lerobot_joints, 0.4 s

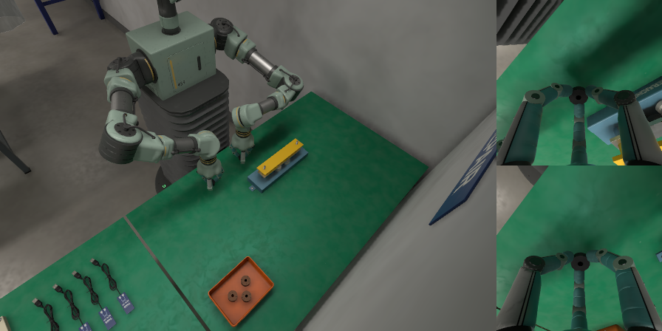R joints 103 32 -127 120 -115 70 -133, 411 -161 843, 0 -1 -100, 94 33 0, 23, tips 0 -18 146, 18 10 146, -17 10 145. L joints 71 18 -85 112 -147 118 133, 400 21 846, 0 -1 -100, 17 99 0, 23, tips 0 19 146, 18 -10 145, -17 -10 146. Torso joints 351. Base. Camera 917 -490 1787, -40 43 -81, 69 73 4
{"right_j1.pos": 102.6, "right_j2.pos": 32.4, "right_j3.pos": -126.6, "right_j4.pos": 120.1, "right_j5.pos": -115.5, "right_j6.pos": 69.8, "right_j7.pos": -132.7, "right_grip.pos": 16, "right_thumb_x.pos": 0.0, "right_thumb_y.pos": -18.2, "right_thumb_z.pos": 145.6, "right_index_x.pos": 17.6, "right_index_y.pos": 10.4, "right_index_z.pos": 145.7, "right_middle_x.pos": -17.2, "right_middle_y.pos": 9.8, "right_middle_z.pos": 145.2, "left_j1.pos": 71.3, "left_j2.pos": 18.0, "left_j3.pos": -84.7, "left_j4.pos": 112.4, "left_j5.pos": -146.8, "left_j6.pos": 117.8, "left_j7.pos": 133.2, "left_grip.pos": 16, "left_thumb_x.pos": 0.0, "left_thumb_y.pos": 19.2, "left_thumb_z.pos": 145.7, "left_index_x.pos": 17.7, "left_index_y.pos": -10.0, "left_index_z.pos": 145.2, "left_middle_x.pos": -16.7, "left_middle_y.pos": -9.6, "left_middle_z.pos": 145.6, "t1.pos": 350.8, "forward.pos": 0.0, "left.pos": 0.0, "turn_left.pos": 0.0}

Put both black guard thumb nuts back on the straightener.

{"right_j1.pos": 112.0, "right_j2.pos": 27.6, "right_j3.pos": -120.0, "right_j4.pos": 115.1, "right_j5.pos": -101.6, "right_j6.pos": 77.0, "right_j7.pos": -142.6, "right_grip.pos": 6, "right_thumb_x.pos": 0.0, "right_thumb_y.pos": -6.9, "right_thumb_z.pos": 140.4, "right_index_x.pos": 3.4, "right_index_y.pos": 1.7, "right_index_z.pos": 138.4, "right_middle_x.pos": -3.3, "right_middle_y.pos": 3.3, "right_middle_z.pos": 138.7, "left_j1.pos": 80.2, "left_j2.pos": 24.8, "left_j3.pos": -77.3, "left_j4.pos": 113.2, "left_j5.pos": -139.7, "left_j6.pos": 125.9, "left_j7.pos": 136.0, "left_grip.pos": 6, "left_thumb_x.pos": 0.0, "left_thumb_y.pos": 8.3, "left_thumb_z.pos": 141.0, "left_index_x.pos": 3.3, "left_index_y.pos": -1.9, "left_index_z.pos": 137.9, "left_middle_x.pos": -2.3, "left_middle_y.pos": -1.4, "left_middle_z.pos": 138.1, "t1.pos": 350.9, "forward.pos": 0.0, "left.pos": 0.0, "turn_left.pos": 0.0}
